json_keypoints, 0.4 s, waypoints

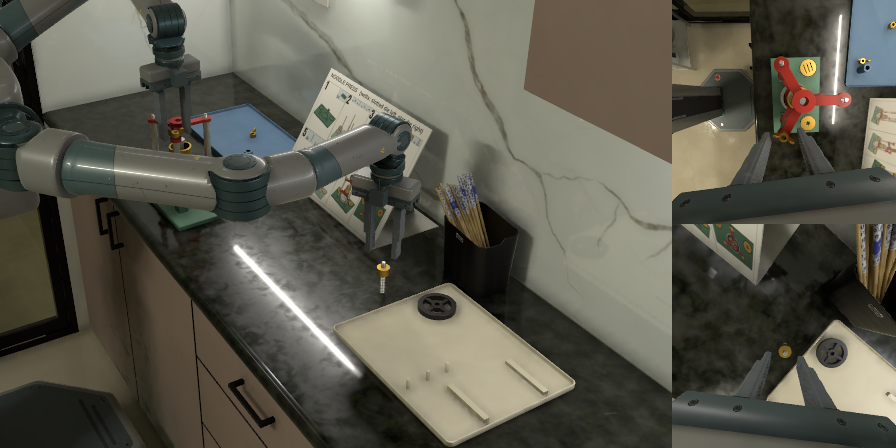R 696 -520 115, 0 1 -100, 50 -87 -1, 47. L 469 -8 225, 0 0 -100, 99 14 0, 49. Base. Camera -242 -1807 1140, 46 72 -52, 85 -53 1
{"right": {"points": [696.6, -520.6, 235.1, 679.6, -490.9, 115.3, 713.2, -548.9, 114.9]}, "left": {"points": [469.9, -8.4, 344.5, 503.4, -3.3, 224.4, 435.4, -13.1, 224.6]}, "base": [0.0, 0.0, 0.000]}

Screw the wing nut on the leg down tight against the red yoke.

{"right": {"points": [696.6, -520.6, 235.2, 679.7, -490.9, 115.4, 713.3, -548.9, 115.0]}, "left": {"points": [470.1, -8.4, 344.6, 482.7, -5.0, 224.6, 456.9, -11.2, 224.6]}, "base": [0.0, 0.1, 0.001]}
